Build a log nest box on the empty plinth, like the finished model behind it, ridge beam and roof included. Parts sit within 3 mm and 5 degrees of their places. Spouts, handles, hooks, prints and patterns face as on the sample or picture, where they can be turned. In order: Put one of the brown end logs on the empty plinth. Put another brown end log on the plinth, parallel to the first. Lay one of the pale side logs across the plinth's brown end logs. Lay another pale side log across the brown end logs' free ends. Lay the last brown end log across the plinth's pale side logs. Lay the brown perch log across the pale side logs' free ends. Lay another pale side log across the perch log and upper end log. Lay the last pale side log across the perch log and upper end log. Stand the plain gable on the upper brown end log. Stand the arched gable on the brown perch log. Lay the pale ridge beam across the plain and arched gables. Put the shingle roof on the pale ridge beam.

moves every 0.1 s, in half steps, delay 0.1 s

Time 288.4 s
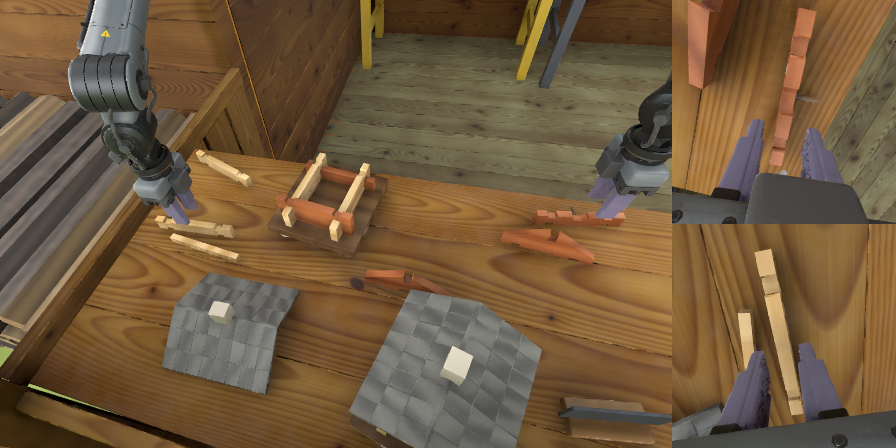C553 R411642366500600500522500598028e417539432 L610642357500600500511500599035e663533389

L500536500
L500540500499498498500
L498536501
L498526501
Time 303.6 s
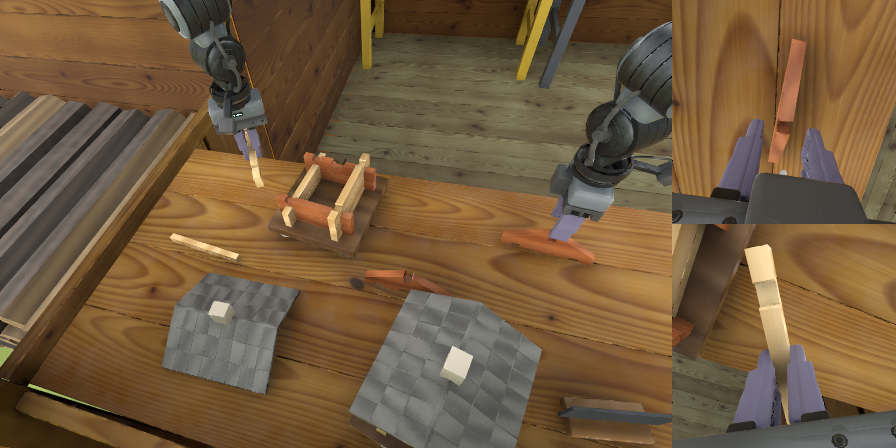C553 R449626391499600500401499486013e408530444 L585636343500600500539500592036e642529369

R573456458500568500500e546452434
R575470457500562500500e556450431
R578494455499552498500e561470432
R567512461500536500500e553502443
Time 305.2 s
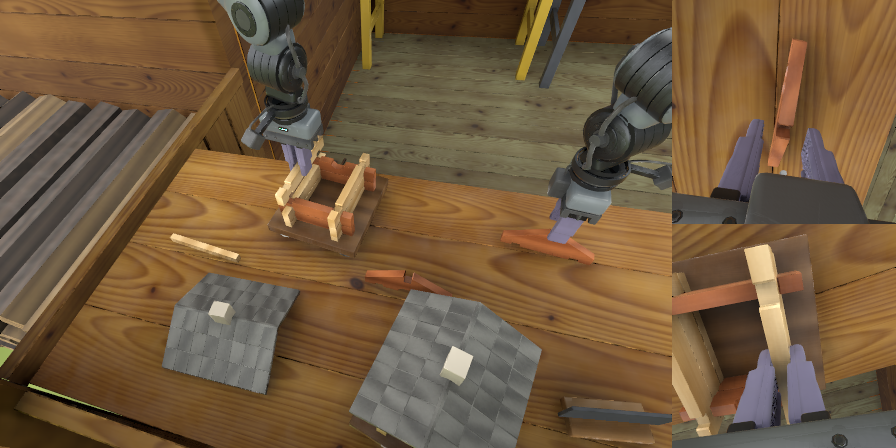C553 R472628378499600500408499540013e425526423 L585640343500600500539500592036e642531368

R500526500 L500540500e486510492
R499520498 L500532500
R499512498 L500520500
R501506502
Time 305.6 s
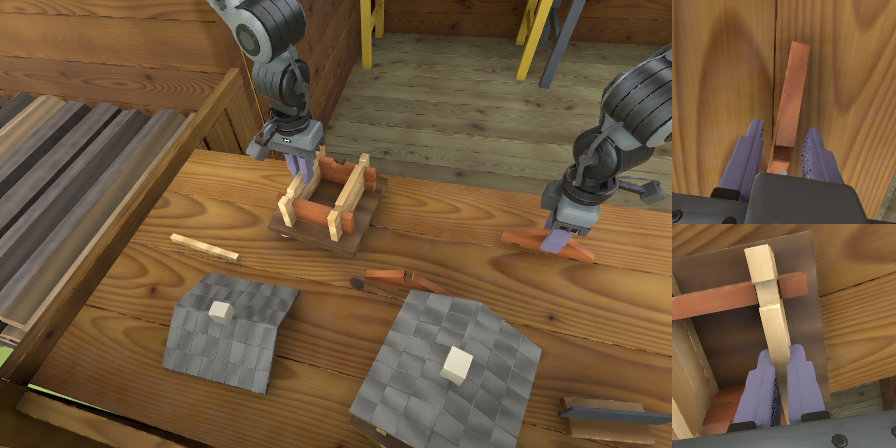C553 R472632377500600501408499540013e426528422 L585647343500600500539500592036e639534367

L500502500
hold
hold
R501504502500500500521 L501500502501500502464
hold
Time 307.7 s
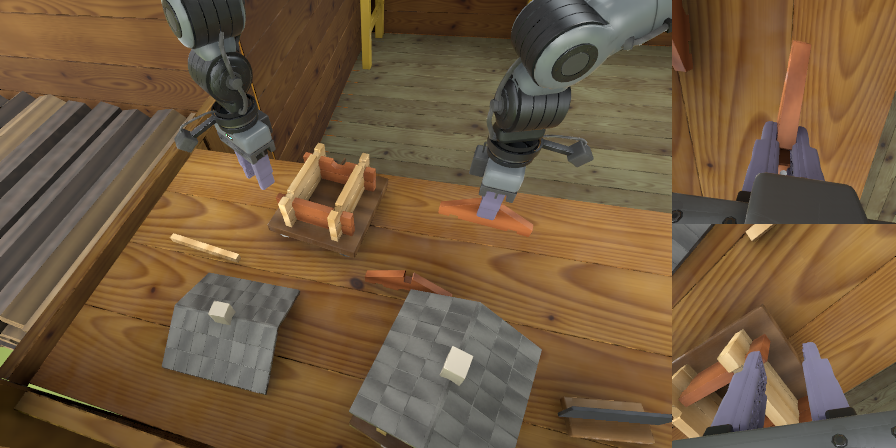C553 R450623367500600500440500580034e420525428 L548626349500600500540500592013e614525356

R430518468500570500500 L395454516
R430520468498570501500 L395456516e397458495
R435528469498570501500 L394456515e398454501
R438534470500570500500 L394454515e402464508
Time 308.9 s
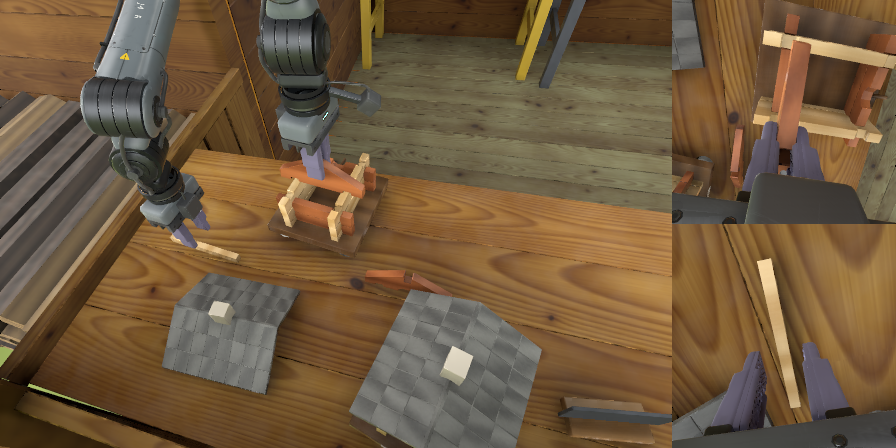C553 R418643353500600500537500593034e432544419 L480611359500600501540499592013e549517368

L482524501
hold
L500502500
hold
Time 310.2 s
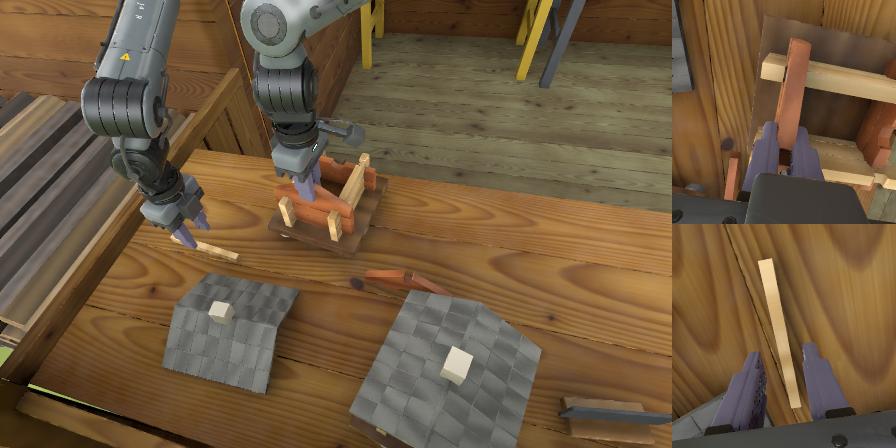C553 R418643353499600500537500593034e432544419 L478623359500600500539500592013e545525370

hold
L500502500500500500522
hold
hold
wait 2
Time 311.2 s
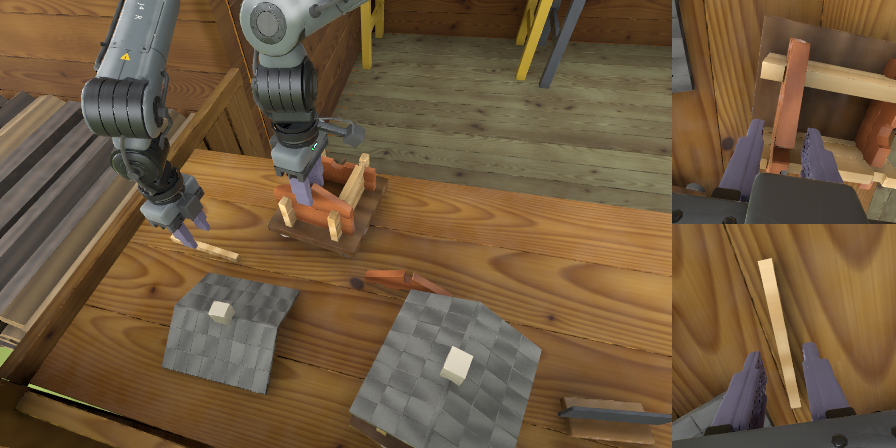C553 R418643353499600500537500593034e432544419 L478621359500600500539500592035e546524369

L508448493
L523446483e526460488
L545454466498500501500e549456478
L564476451
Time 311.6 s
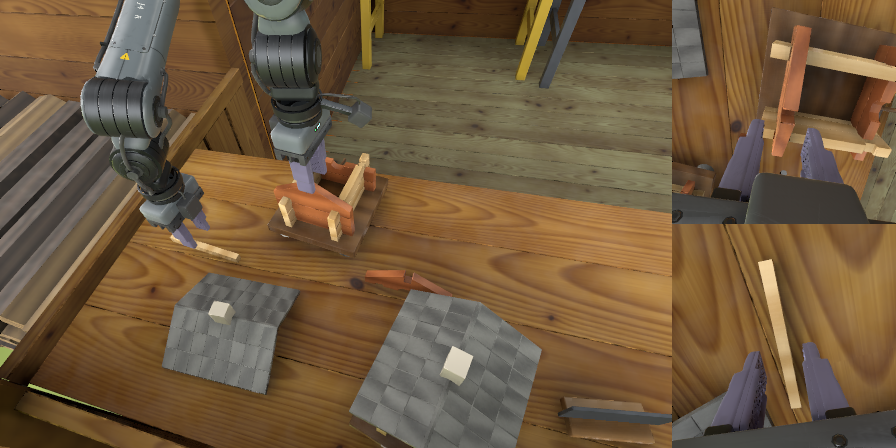C553 R418643353499600500537500593034e432544419 L483610354499600499539501592035e552515366

L578504439496498502500
L583526434495496503500
L585542435494496501500
L581554440494496501500
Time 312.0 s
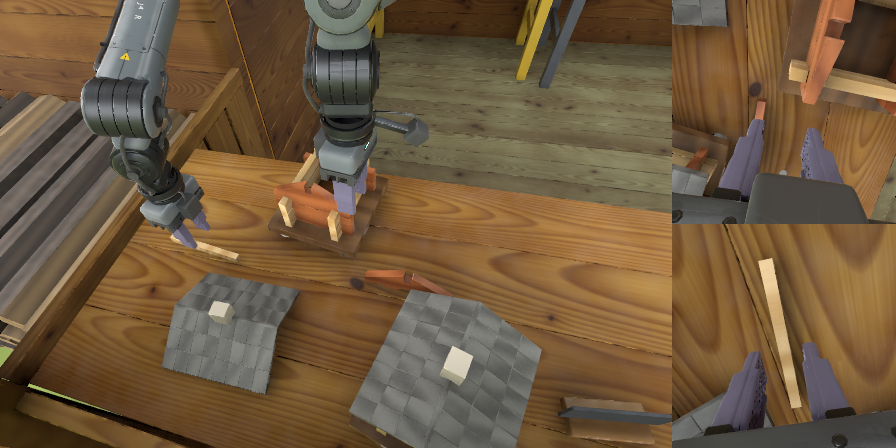C553 R418643353500600500537500593034e432544419 L501614340498600496537505593035e569516359

L571566446493496504500
L562574450492496502500e541530487
L553576460
L538564470496498502500
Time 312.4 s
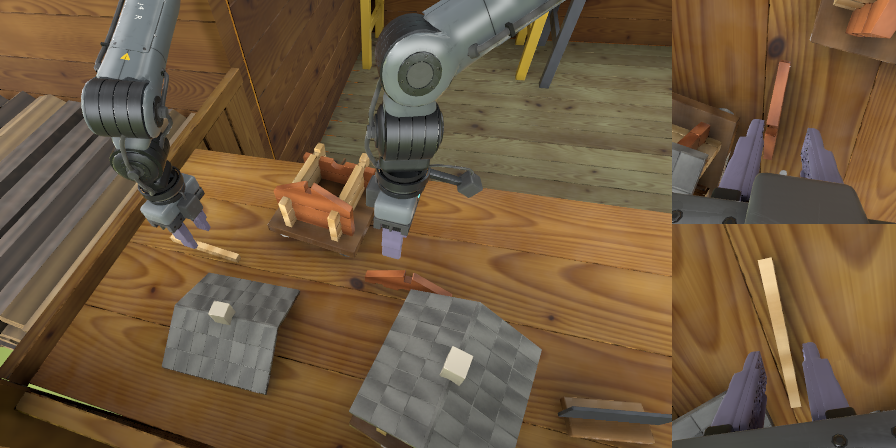C553 R418643353500600500537500593034e432544419 L515630329497600491535509593035e579524355

L526544481
L514522488
L504508495
hold
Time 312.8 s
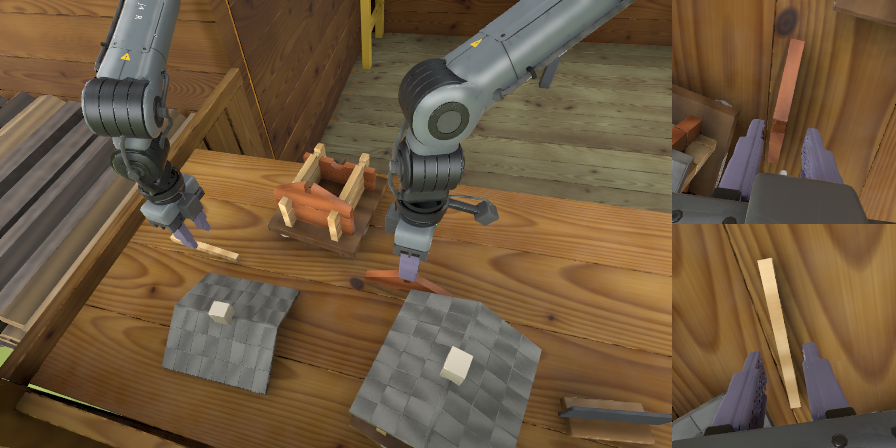C553 R418643353499600500537500593034e432544419 L519636326496599490534510593035e581528355

hold
hold
L499510498
L498524496
L497536499
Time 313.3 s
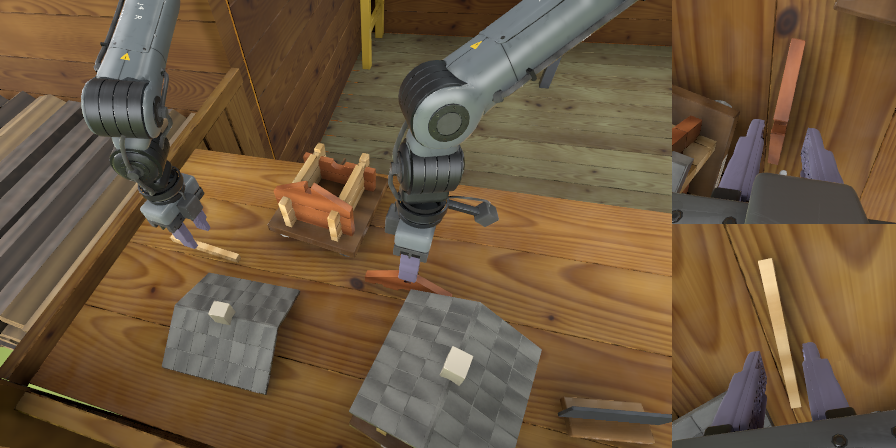C553 R418643353499600500537500593034e432544419 L519638326496599490534510593035e580530355

L497540499501502497500
L499536498
L498526496500500500500
hold
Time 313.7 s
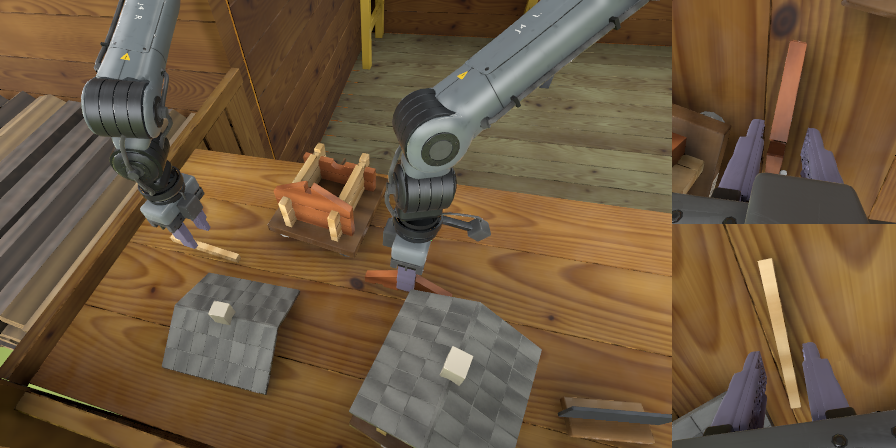C553 R418643353499600500537500593034e432544419 L519646326497600491535509593035e577535356

L500504500
L500500500
hold
L500498500500500500464
hold
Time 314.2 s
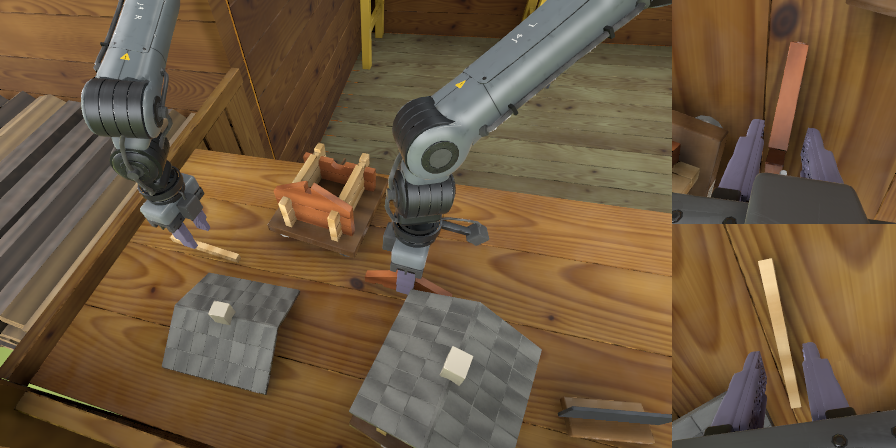C553 R418643353499600500537500593034e432544419 L519647326497600491535509593035e577535356

hold
hold
L500502500
hold
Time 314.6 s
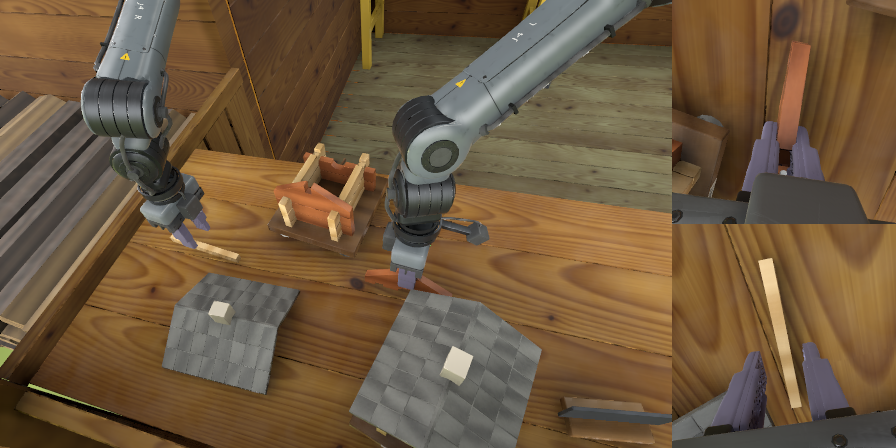C553 R418643353499600500537500593034e432544419 L519647326497600491535509593013e577535356

L500500500
L500482500
L500456500
L499420498e516444496
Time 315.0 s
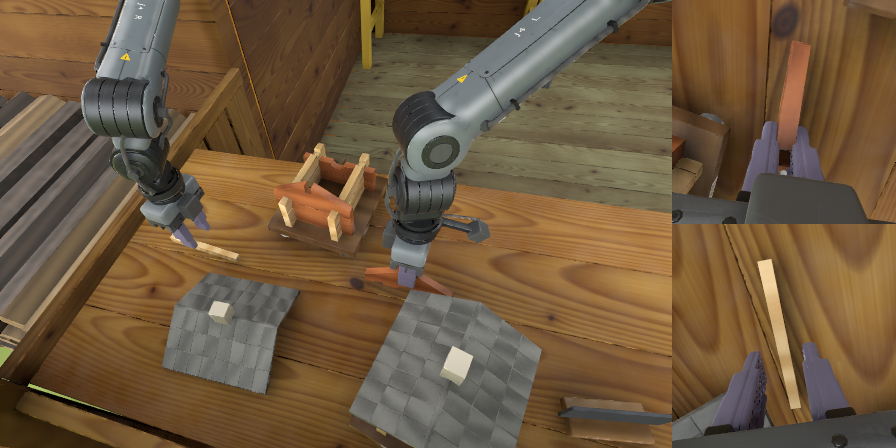C553 R418643353499600500537500593034e432544419 L519642326497600491535510593013e579532355

L502394499e520426498
L502380499e523426501
L499378503e519428506
L494380510504502498500e512432509
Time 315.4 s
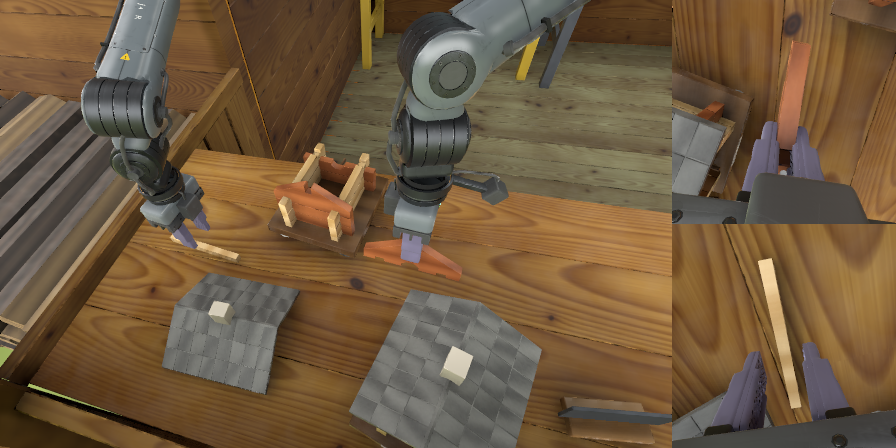C553 R418643353500600500537500593034e432544419 L519617326497600491535510593013e584516356

L487390526e505436513
L473422558504502498500
L458458589506502499500
L448490606506502499500
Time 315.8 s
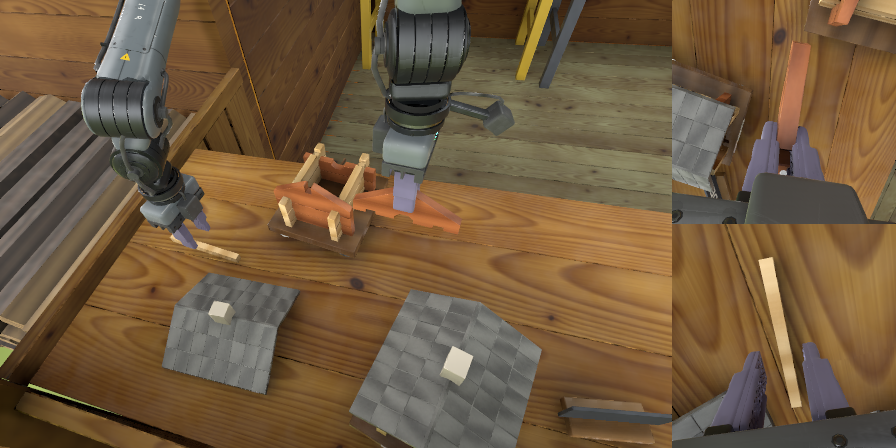C553 R418643353500600500537500593034e432544419 L513599338498600494536507593013e583506358

L448508608505502497500
L447516611505504497500e444508510
L447518611e439510513
L446518609504502500500e436512517
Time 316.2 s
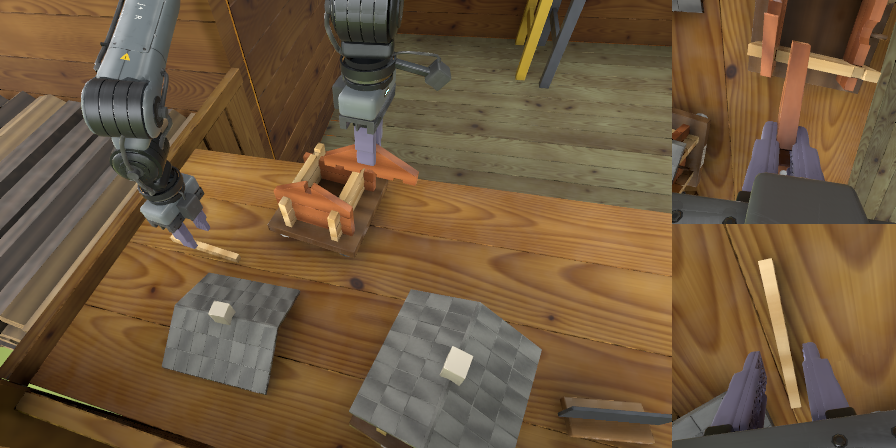C553 R418643353499600500537500593034e432544419 L501602363499600497538503592013e570507360

L447520607506502499500e434514520
L454532596
L460544581
L477546549
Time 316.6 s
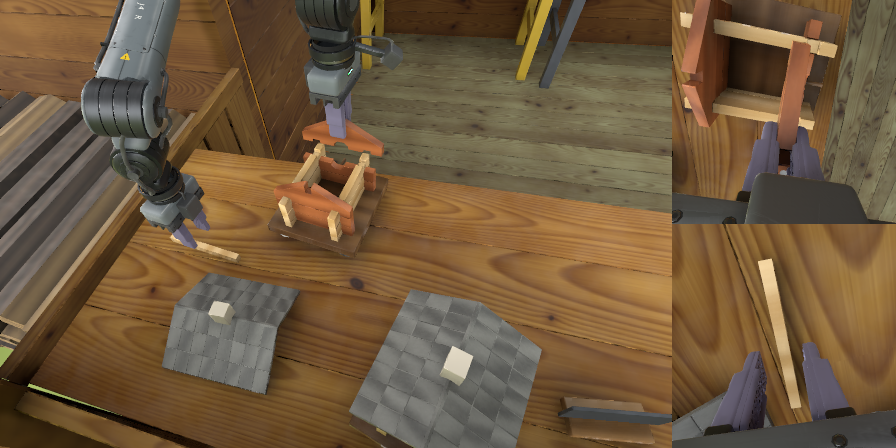C553 R418643353499600500537500593034e432544419 L491609384500600499539501592013e556513365

L492538518
L498520501
L501506497
hold
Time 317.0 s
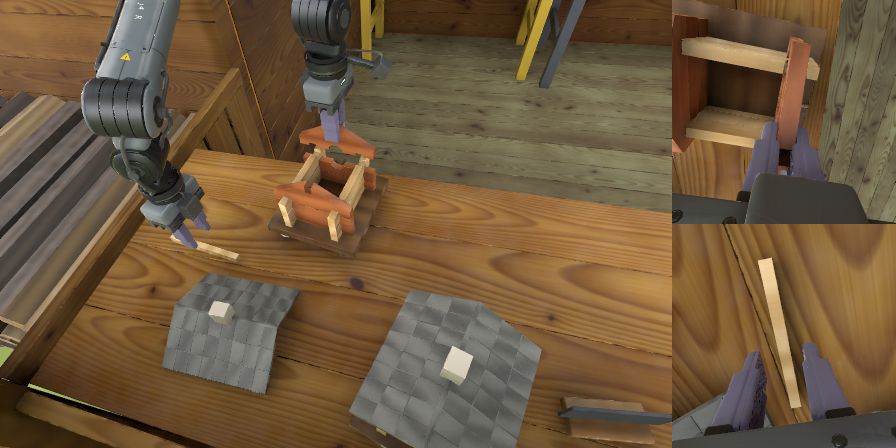C553 R418643353499600500537500593034e432544419 L489614386500600499539501592013e554516365

hold
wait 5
R500512500 L499514498502502499500
R500526500 L499530498
R502538499 L501534502
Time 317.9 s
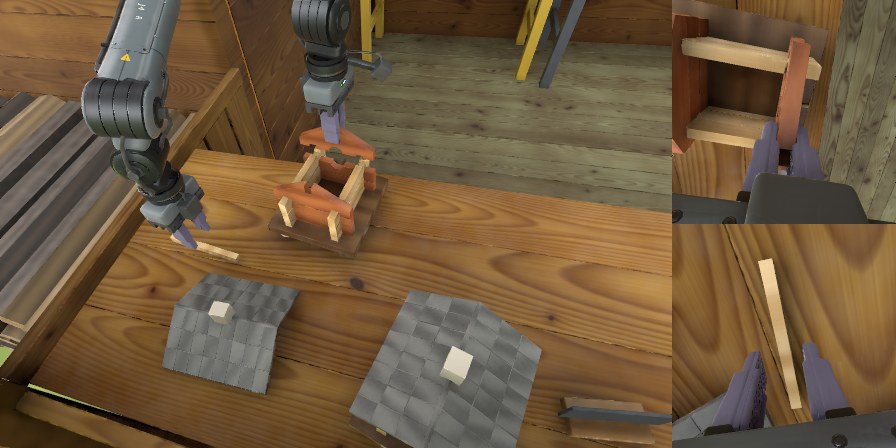C553 R418645353499600500537500593034e433546419 L489617386500600500540500592013e553518365

R502540499 L499528503
R502534499499500498500 L500522500
R499526498 L500516500
R499514498 L500508500
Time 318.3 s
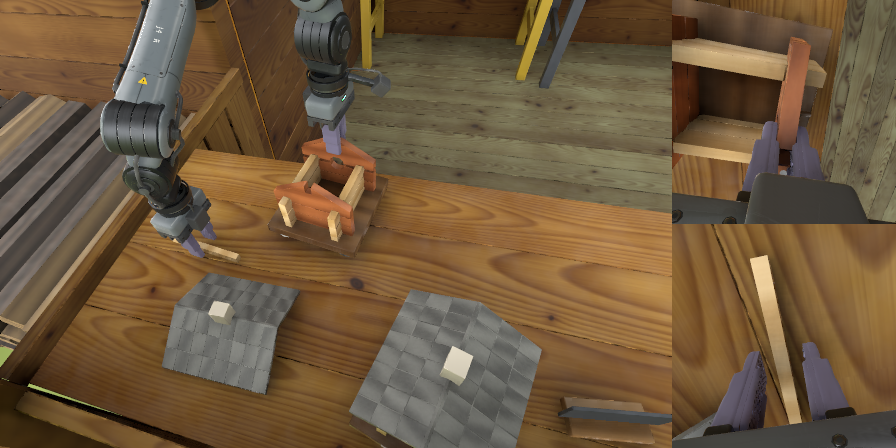C553 R419652353500600500537500593034e439552417 L490622386500600500540500592013e552522365

L500502500
hold
hold
R500500500500500500466 L500500500500500500531
hold
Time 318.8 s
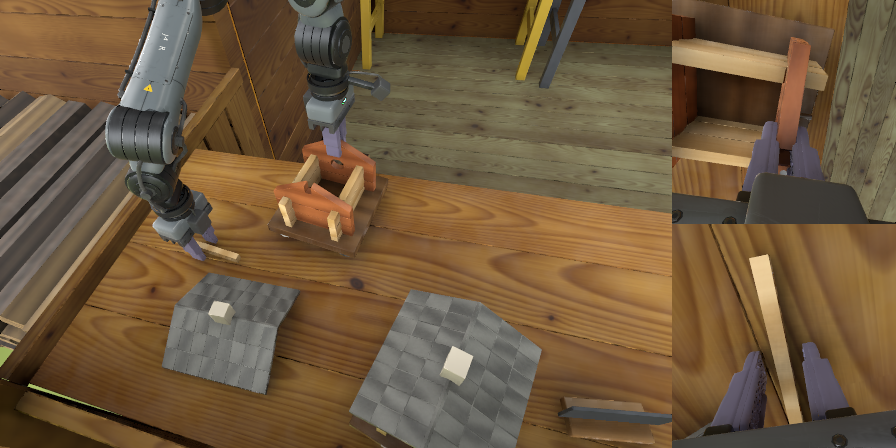C553 R419654352500600500537500593034e439552417 L489623386500600500540500592013e552522365

hold
hold
hold
hold
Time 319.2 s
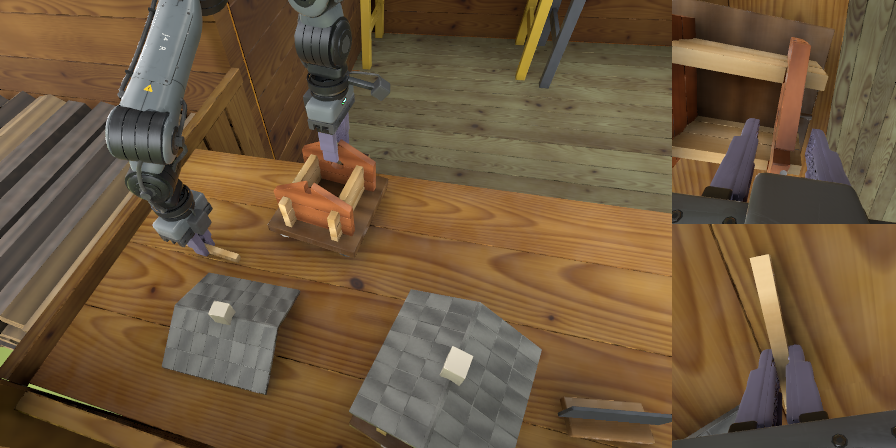C553 R419654352500600500537500593011e439552417 L489623386500600500540500592044e552522365

R503490501 L500492500
R509474504 L502474499
R519446506 L504458498
R531418511 L508448493e518464495
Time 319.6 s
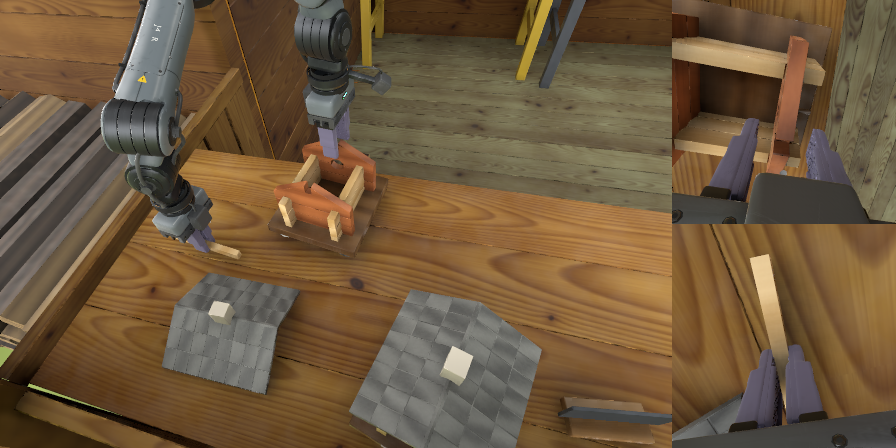C553 R421647353500600499537501593011e432547420 L490618386500600500540500592044e554519365

R539398513502492499500 L531454481e540464485
R543390513502482499500e463426520 L564472463e568474474
R545396512502466499500e477410512 L588492452e589484467
R541404512502448499500e491408509 L598508446e596496468
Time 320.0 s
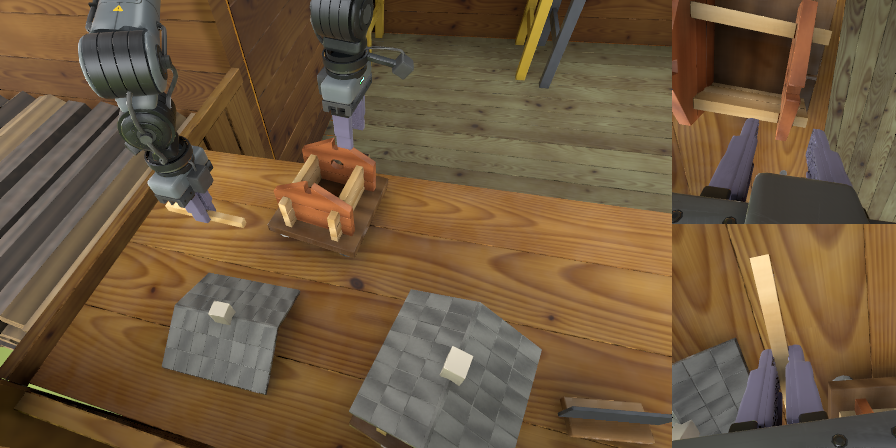C553 R430624356500600499523501597011e423530425 L502611379500600500540500592044e567513360

R541414516502438499500e496424509 L600518445e601502472
R551424518502434499500e500438509 L600522445e600506479
R563442520502434499500 L597526447e595508487
R577460524500434500500 L588532452e585512492
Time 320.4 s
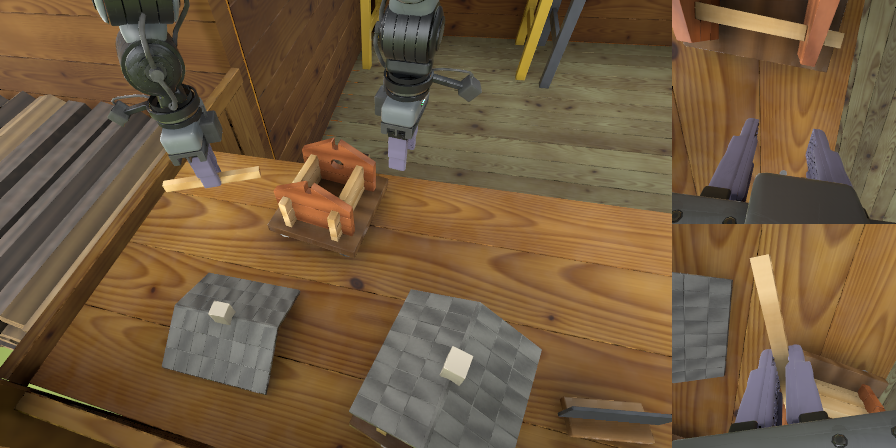C553 R441607360500600500474500597011e423515427 L524616367500600500540500592044e589514355

R585480526500434500500 L567534464e560514497
R586500528503434501500 L540532478
R588508527502434499500 L518520488
R590510526500436500500 L507508496500500500500
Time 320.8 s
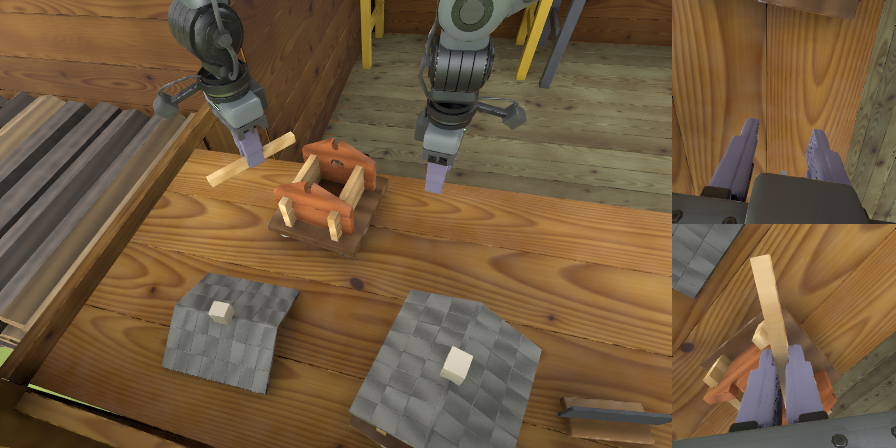C553 R461606366500600500430500571011e426511425 L535622361500600500540499592044e599517355

R591510528500442500500
R593514529500452500500
R580514525500468500500
R553514517499486498500
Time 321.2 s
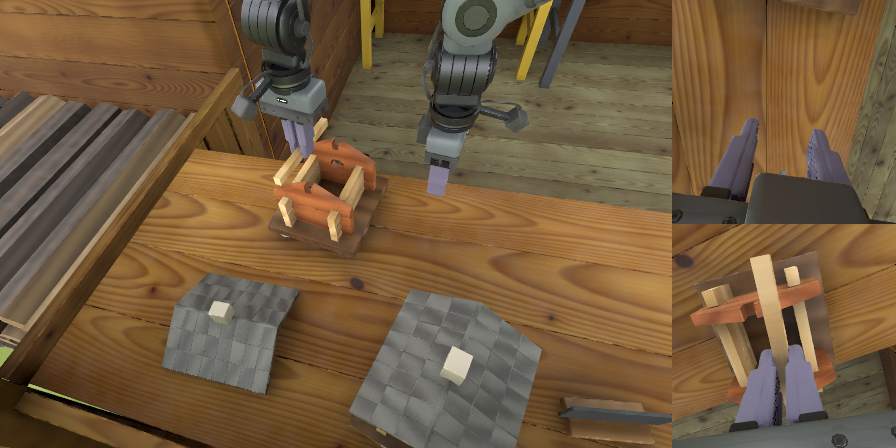C553 R480609372499600500409499541011e433511420 L535622361500600500540499592044e599517355

R527510508501496497500
R508504502 L497500499
hold
hold
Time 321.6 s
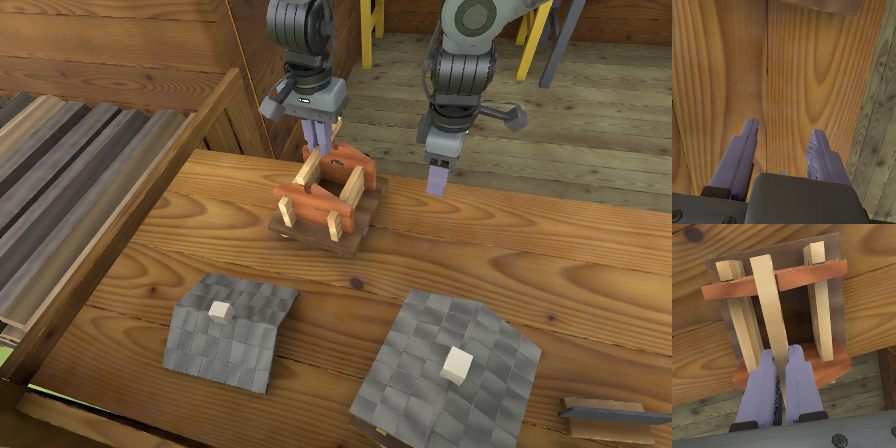C553 R484610373500600500408500540011e434512419 L535622361500600500540500592044e599517355

hold
R500500500
R500502500
R500516500
R502530499
R502536499e507516492
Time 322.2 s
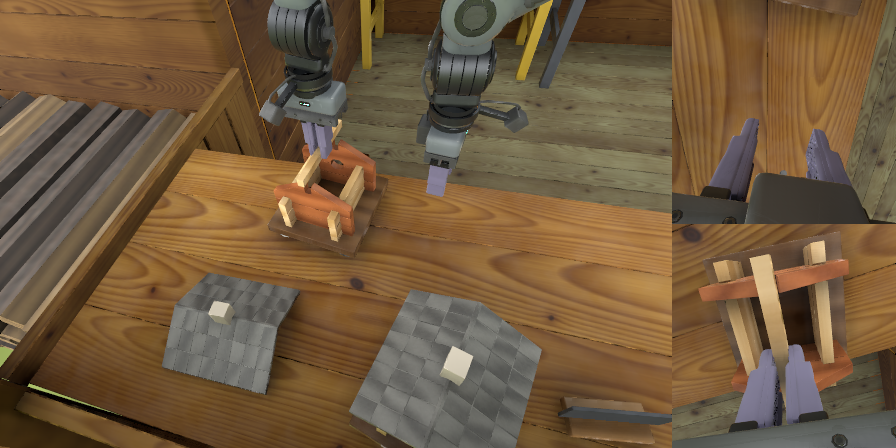C553 R484613373500600500408500540011e434514418 L535622361500600500540500592044e599517355

R501536502e505516493
R498526501498500501500e503512496
R500518500
hold
